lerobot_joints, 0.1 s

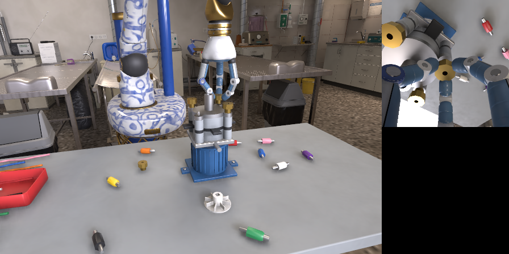R joints -12 23 19 92 -8 67 -63, 476 210 1004, -1 -1 -100, -11 99 -1, 20, tips 0 -18 146, 15 9 146, -16 10 146. Torso joints 494. Base. Camera 1085 -8 1160, -91 21 -36, 23 97 -3
{"j1.pos": -12.4, "j2.pos": 22.6, "j3.pos": 19.1, "j4.pos": 92.4, "j5.pos": -8.1, "j6.pos": 66.8, "j7.pos": -63.3, "grip.pos": 14, "thumb_x.pos": 0.0, "thumb_y.pos": -17.7, "thumb_z.pos": 146.5, "index_x.pos": 15.2, "index_y.pos": 9.1, "index_z.pos": 146.0, "middle_x.pos": -16.2, "middle_y.pos": 9.8, "middle_z.pos": 146.1, "t1.pos": 494.1, "forward.pos": 0.0, "left.pos": 0.0, "turn_left.pos": 0.0}

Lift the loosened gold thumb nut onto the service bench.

{"j1.pos": -11.2, "j2.pos": 22.5, "j3.pos": 20.8, "j4.pos": 92.3, "j5.pos": -8.9, "j6.pos": 67.1, "j7.pos": -71.8, "grip.pos": 4, "thumb_x.pos": 0.0, "thumb_y.pos": -4.4, "thumb_z.pos": 140.5, "index_x.pos": 1.1, "index_y.pos": -0.7, "index_z.pos": 138.1, "middle_x.pos": -0.9, "middle_y.pos": 0.4, "middle_z.pos": 138.2, "t1.pos": 494.2, "forward.pos": 0.1, "left.pos": 0.0, "turn_left.pos": 0.0}
